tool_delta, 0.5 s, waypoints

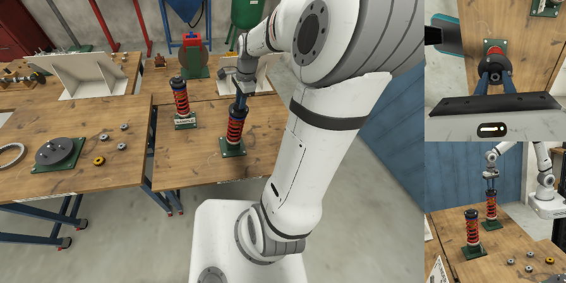R 116 454 520, 0 100 1, -28 0 96, 29. Camera 784, 0 82 58, 100 0 0

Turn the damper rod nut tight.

R500500500500501372500
